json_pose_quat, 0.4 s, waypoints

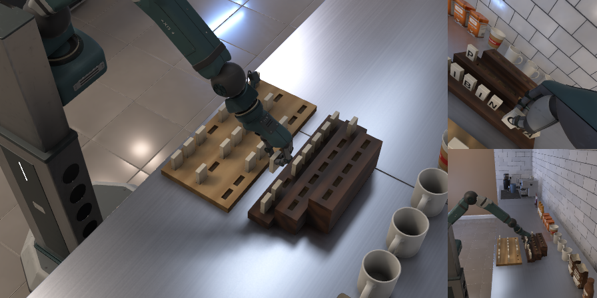R 133 -629 984, 7 1 -100, -1 -100 -1, 7, tips 15 37 124, 24 59 125, 6 58 125. Base. Camera -675 -1090 2099, 52 39 -76, 58 -81 -2
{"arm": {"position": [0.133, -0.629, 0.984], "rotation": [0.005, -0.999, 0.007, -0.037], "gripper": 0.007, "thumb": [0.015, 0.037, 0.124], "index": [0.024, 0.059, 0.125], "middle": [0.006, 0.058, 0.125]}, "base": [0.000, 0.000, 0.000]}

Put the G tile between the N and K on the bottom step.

{"arm": {"position": [0.141, -0.659, 0.950], "rotation": [0.002, -0.999, 0.011, -0.042], "gripper": 0.000, "thumb": [0.017, 0.053, 0.118], "index": [0.023, 0.052, 0.123], "middle": [0.005, 0.051, 0.122]}}
